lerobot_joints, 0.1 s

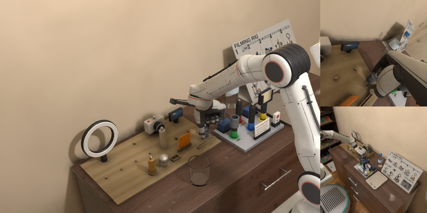R joints -1 23 109 -65 48 86, 651 -97 839, 0 0 -100, 51 -86 -1, 26, tips 21 33 176, 22 100 178, 9 62 106, -14 57 94, -31 55 85. Torso joints 442. Base. Camera -320 829 1862, 67 -49 -55, -62 -78 -7
{"j1.pos": -0.6, "j2.pos": 22.5, "j3.pos": 109.1, "j4.pos": -64.7, "j5.pos": 47.6, "j6.pos": 86.2, "grip.pos": 19, "thumb_x.pos": 20.9, "thumb_y.pos": 33.2, "thumb_z.pos": 176.4, "index_x.pos": 21.5, "index_y.pos": 99.9, "index_z.pos": 177.9, "middle_x.pos": 9.0, "middle_y.pos": 61.7, "middle_z.pos": 105.5, "ring_x.pos": -14.1, "ring_y.pos": 56.7, "ring_z.pos": 94.0, "little_x.pos": -30.6, "little_y.pos": 55.4, "little_z.pos": 84.8, "t1.pos": 442.1, "forward.pos": 0.0, "left.pos": 0.0, "turn_left.pos": 0.0}

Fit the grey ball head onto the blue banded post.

{"j1.pos": -0.6, "j2.pos": 22.8, "j3.pos": 109.2, "j4.pos": -65.1, "j5.pos": 47.2, "j6.pos": 87.1, "grip.pos": 19, "thumb_x.pos": 21.0, "thumb_y.pos": 32.9, "thumb_z.pos": 176.4, "index_x.pos": 20.7, "index_y.pos": 99.7, "index_z.pos": 177.8, "middle_x.pos": 8.8, "middle_y.pos": 61.7, "middle_z.pos": 105.6, "ring_x.pos": -14.2, "ring_y.pos": 56.6, "ring_z.pos": 94.0, "little_x.pos": -30.3, "little_y.pos": 55.8, "little_z.pos": 84.4, "t1.pos": 442.1, "forward.pos": 0.0, "left.pos": 0.0, "turn_left.pos": 0.0}
